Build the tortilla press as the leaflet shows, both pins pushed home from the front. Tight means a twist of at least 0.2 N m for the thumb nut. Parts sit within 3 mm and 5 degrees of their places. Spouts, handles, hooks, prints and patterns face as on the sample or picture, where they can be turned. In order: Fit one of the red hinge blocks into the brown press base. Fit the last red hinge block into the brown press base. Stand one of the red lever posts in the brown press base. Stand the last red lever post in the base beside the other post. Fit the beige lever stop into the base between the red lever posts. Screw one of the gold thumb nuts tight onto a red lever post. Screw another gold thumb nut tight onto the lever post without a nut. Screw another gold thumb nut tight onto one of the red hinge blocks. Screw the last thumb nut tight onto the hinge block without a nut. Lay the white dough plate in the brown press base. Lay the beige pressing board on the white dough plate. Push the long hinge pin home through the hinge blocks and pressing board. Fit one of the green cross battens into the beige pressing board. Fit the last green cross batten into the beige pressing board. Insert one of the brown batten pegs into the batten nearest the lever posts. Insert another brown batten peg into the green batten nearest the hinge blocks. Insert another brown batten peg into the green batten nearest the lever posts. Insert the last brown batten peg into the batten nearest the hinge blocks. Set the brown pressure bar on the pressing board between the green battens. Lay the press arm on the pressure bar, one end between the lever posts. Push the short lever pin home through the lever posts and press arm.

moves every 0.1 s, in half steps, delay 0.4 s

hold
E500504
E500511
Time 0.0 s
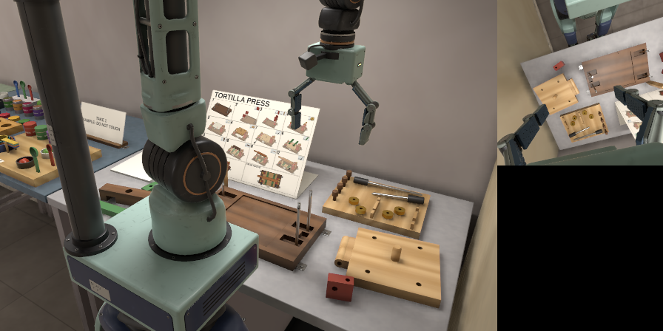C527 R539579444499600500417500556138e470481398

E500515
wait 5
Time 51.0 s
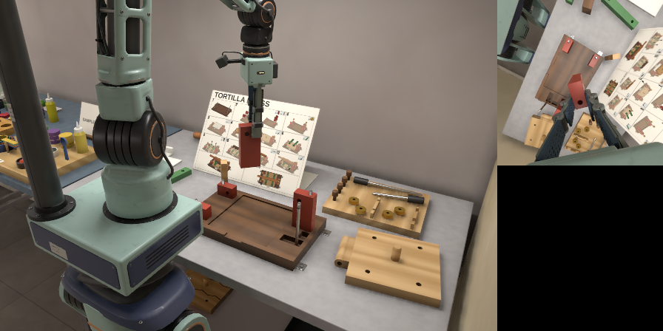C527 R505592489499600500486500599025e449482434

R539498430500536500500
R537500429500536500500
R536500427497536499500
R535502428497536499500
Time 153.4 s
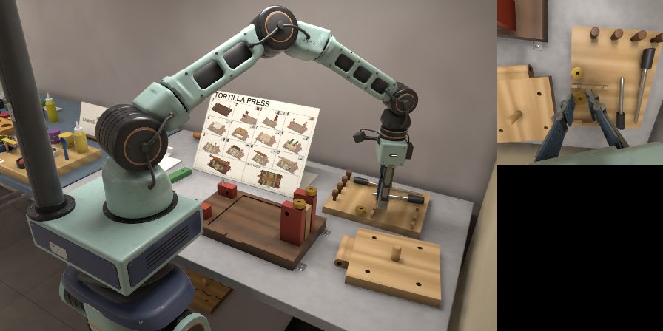C527 R582639483500600500501500600027e507527471

R412490523500432500500
R411490524499430503500
R412490523499432503500
R412492523498432501500
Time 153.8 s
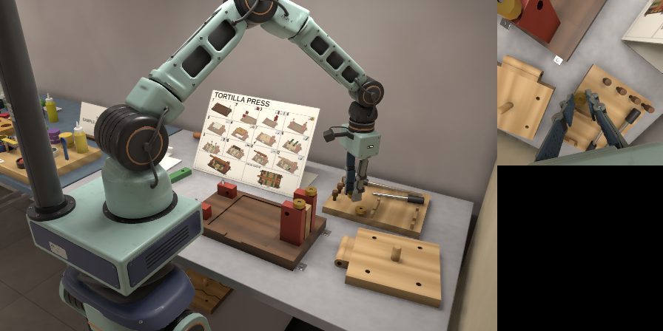C527 R562637488501600500451500587027e497514470

R412492523498432501500
R411492524498430501500
R411490524501430502500
R414490522501434502500
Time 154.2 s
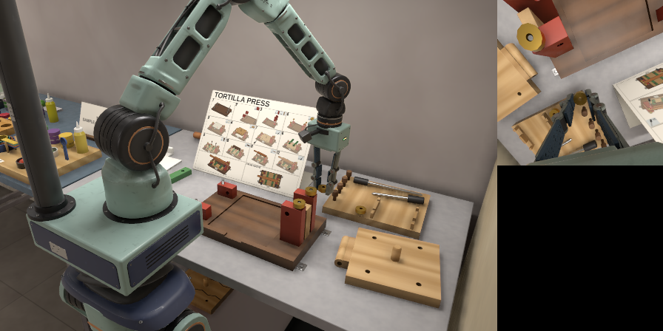C527 R545635492500600500417500556027e487504467

R412492523499432503500
R412492523498432501500
R412492523500432500500
R412490523501432502500
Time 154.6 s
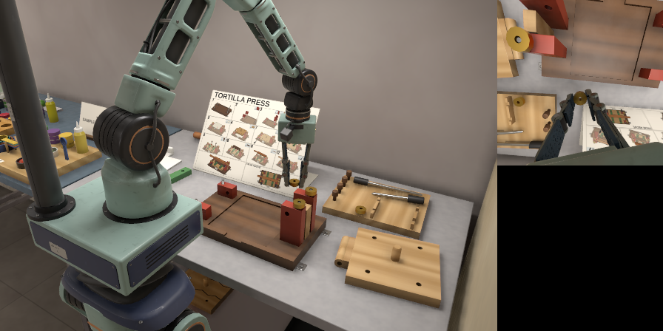C527 R526633498500600501400500506027e479497463

R411490524499432503500
R411492524498432501500
R412492523500432500500
R414496522501434502500e471492499
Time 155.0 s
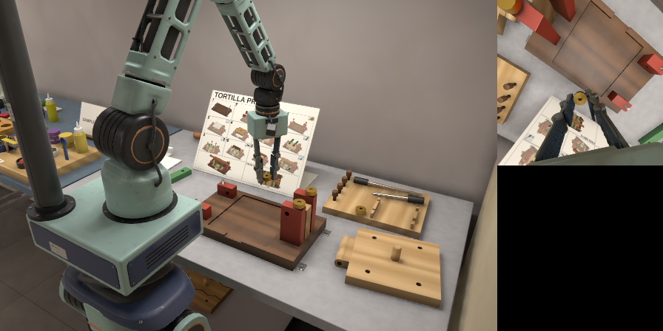C527 R504631503500600500414500449027e472493460

R420502520499440503500
R448516514498460501500
R477526505500482500500
R494520502501494502500
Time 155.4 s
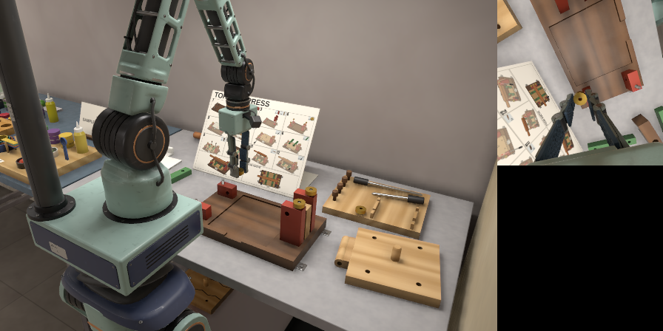C527 R485630508500600500450500413027e465490459

hold
R500498500
hold
R500500500
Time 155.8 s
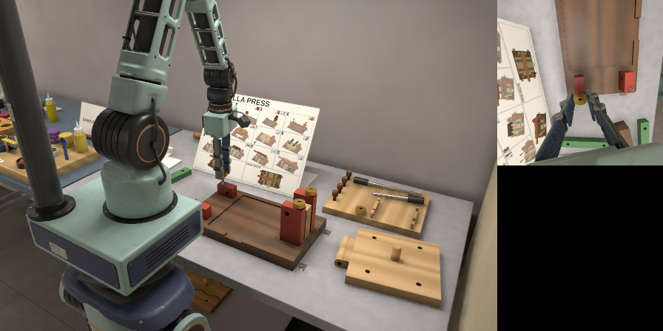C527 R480634509499600499463499407027e464492462

hold
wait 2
R500502500
R500506500
R501508502
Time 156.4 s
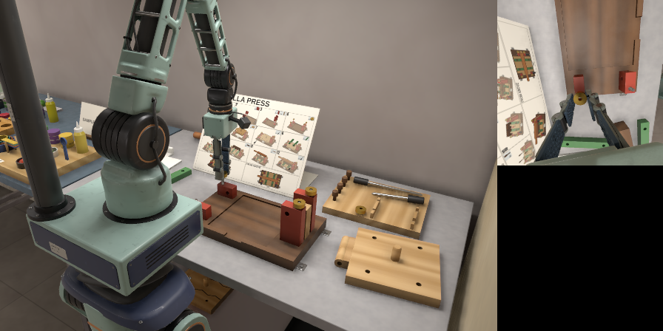C527 R480634509499600499462499407027e465492462

R501508502
R500510500
R502510499
R502508499
R500508500
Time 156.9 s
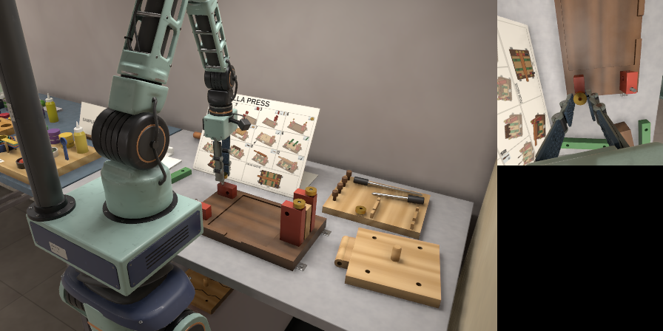C527 R480635510499600499462499407027e465492463

R500510500
R500510500
R500500500
hold
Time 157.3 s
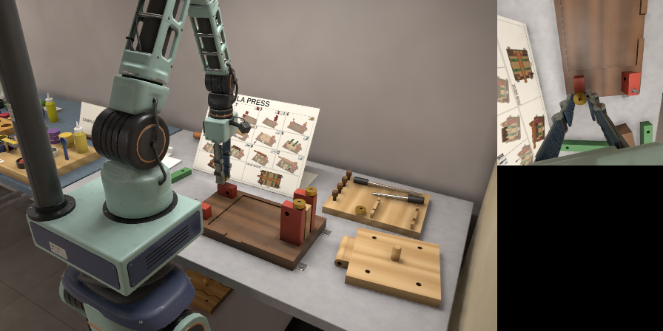C527 R480637509499600499462499407027e466493465

hold
hold
hold
hold
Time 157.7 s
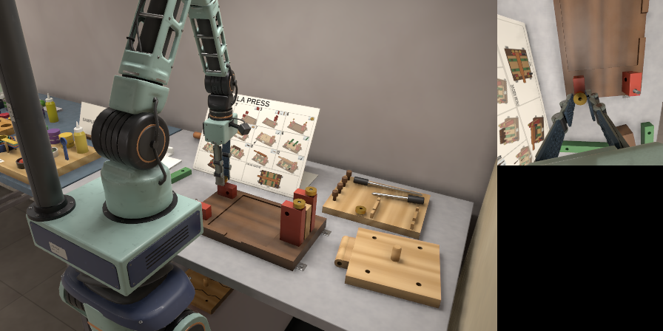C527 R480638509499600499462499407027e466494465

R500500500500544500500
R500500500500586500500
R500500500500600500500
R500500500500602500500
R501500502500604500500
R501500502500604500500
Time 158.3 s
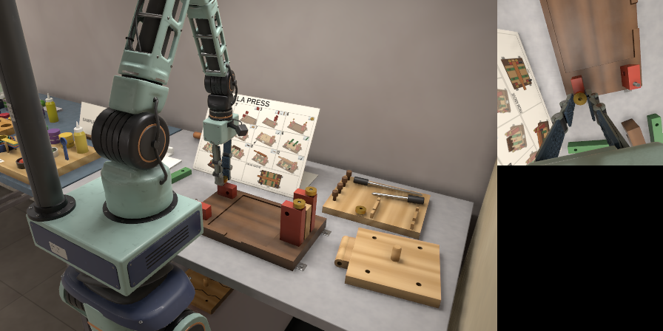C527 R480638509499600499428499430027e464493466

R503500501500600500500
R503500501500600500500
R503500501500602500500
R503500501500600500500
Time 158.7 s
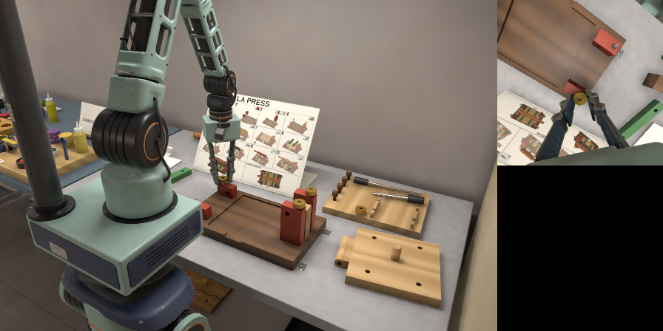C527 R480638509499600500400499501027e458493469

R503500501500602500500
R503500501500602500500
R503500501500602500500
R503500501500602500500e464508518
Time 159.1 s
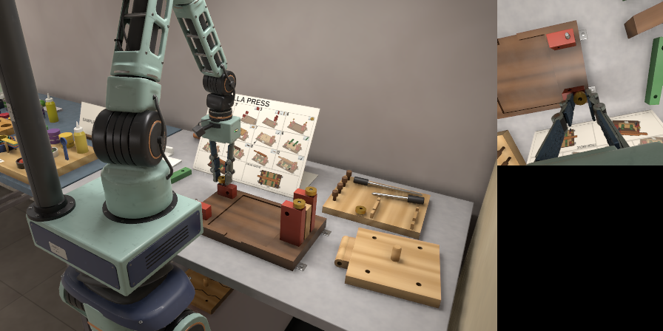C527 R479638509500600500429500571027e453494471

R503500501500602500500
R504500500500602500500
R504500500500602500500
R503500498500600500500
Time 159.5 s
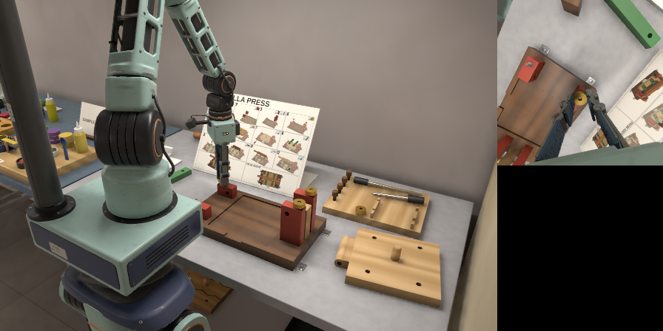C527 R479638510500600500499500600027e446495474

R503500498500600500500
R503500498500602500500
R503500498500602500500
R503500498498602501500
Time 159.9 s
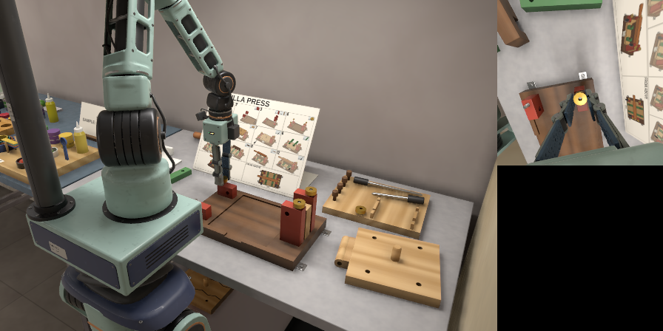C527 R479638510500600500562500578027e439497477

R503500498498602501500
R503500498500602500500
R503500498500602500500
R503500498498604501500
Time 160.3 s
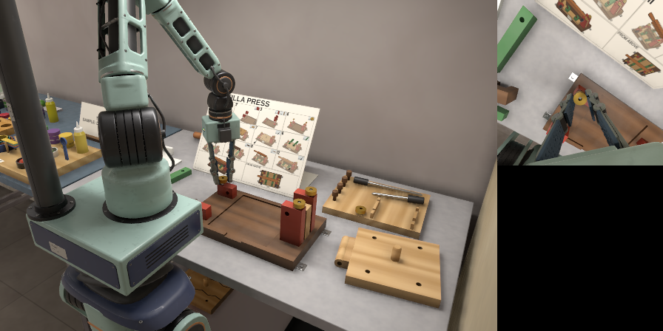C527 R480638510500600500599500512027e432500481

R502500499500604500500e457534522
R502500499500594500500
R502500499500560500500
hold
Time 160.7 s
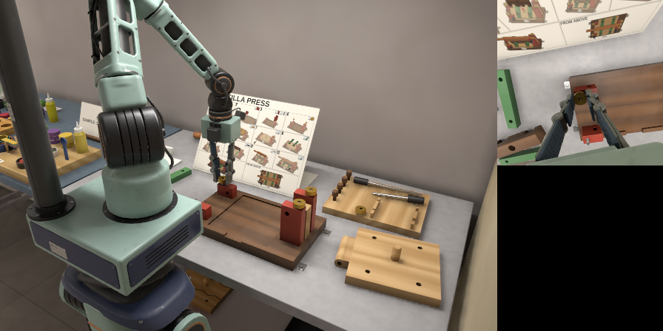C527 R480638510500600500579500438027e424505485

hold
hold
R502500499500496500511
R502500499500486500500
